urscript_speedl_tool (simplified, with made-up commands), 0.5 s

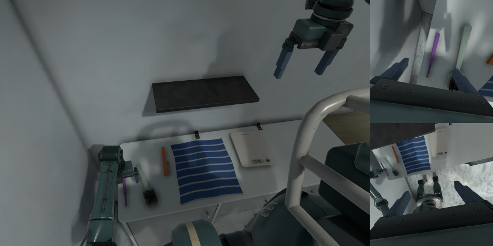R 305 273 451, 0 100 0, 98 0 21, 110. L -226 796 398, -1 100 1, 97 1 26, 110. Base. Camera 864, 3 73 69, 100 -4 0

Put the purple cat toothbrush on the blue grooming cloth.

right: speedl(in_tool([0.000, 0.000, 0.000, 0.00, 0.00, 0.00]), a=5)
right: rq_move(0)
left: speedl(in_tool([-0.008, 0.000, 0.005, 0.00, -0.02, 0.00]), a=5)
left: rq_move(0)
set_base([0.000, 0.000, 0.000])
